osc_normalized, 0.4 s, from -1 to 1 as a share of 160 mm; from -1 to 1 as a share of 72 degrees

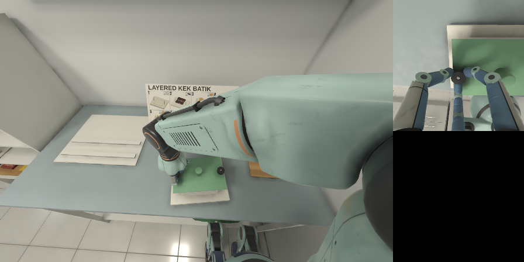R 255 310 906, -1 0 -100, -36 -93 0, 24, tips 0 -20 147, 17 10 146, -18 10 146. Base. Camera 60 216 1400, 64 5 -76, 8 -100 0

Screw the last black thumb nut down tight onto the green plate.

[0.002, -0.005, 0.001, 0.000, 0.000, 0.357, 0.59, 0.000, -0.082, 0.026, 0.098, 0.045, 0.038, -0.087, 0.058, 0.039, 0.000, 0.000, 0.000]
